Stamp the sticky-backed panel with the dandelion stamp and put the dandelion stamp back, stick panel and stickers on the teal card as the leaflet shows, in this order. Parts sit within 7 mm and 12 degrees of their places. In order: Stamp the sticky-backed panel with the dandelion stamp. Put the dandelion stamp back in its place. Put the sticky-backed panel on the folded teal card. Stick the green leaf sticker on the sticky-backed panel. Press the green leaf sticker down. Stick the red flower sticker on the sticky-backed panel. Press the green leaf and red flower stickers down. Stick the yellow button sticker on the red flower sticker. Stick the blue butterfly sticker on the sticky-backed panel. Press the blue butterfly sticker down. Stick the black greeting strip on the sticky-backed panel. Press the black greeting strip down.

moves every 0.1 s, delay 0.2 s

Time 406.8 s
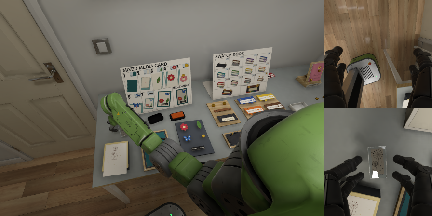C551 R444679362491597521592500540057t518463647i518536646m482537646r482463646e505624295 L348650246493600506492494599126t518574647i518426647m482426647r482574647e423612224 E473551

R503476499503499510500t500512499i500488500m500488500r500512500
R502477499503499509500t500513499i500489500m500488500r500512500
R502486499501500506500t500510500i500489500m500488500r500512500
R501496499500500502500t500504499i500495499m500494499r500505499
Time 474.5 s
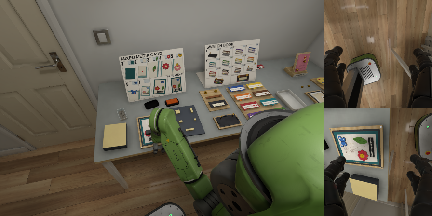C551 R493660331484595528517530406126t518427647i518573647m482573646r482427647e541637258 L348651246493600506492494599126t518574647i518426647m482426647r482574647e423613225 E473551

R501498496
R501499500500500500500
hold
hold
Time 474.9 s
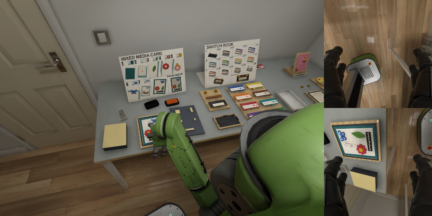C551 R493659330481594528516531406126t518426647i518574647m482574647r482426647e543637256 L348651246493600506492494599126t518574647i518426647m482426647r482574647e423613225 E473551

hold
hold
hold
hold
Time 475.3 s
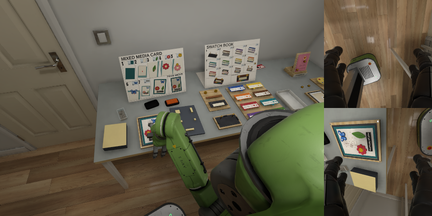C551 R493659330481594528516531406126t518426647i518574647m482574647r482426647e542637256 L348651246493600506492494599126t518574647i518426647m482426647r482574647e423613225 E473551

hold
hold
hold
hold
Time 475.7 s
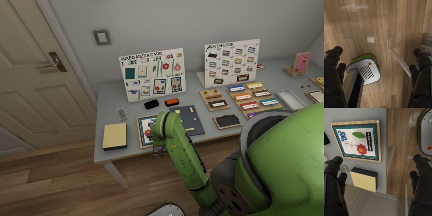C551 R493659330481594528516531406126t518426647i518574647m482574647r482426647e542637256 L348651246493600506492494599126t518574647i518426647m482426647r482574647e423613225 E473551

hold
hold
hold
hold
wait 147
done
